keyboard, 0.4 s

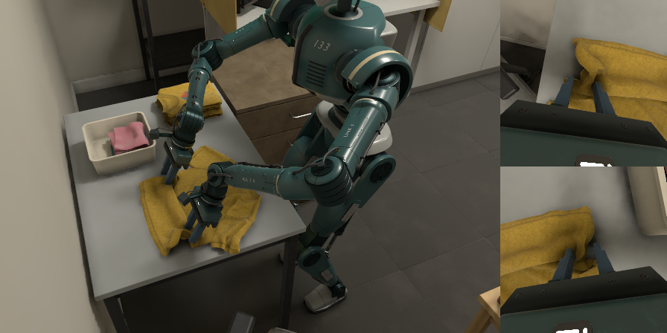R -259 959 992, -43 89 -18, -39 0 92, 37. L -162 959 772, -44 88 -17, -37 0 93, 37. Base. Camera 988, 0 68 73, 100 0 0

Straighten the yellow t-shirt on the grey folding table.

R> a5 r21 w2 i2 l4 z10 L> a2 r21 s4 i2 l5 z10
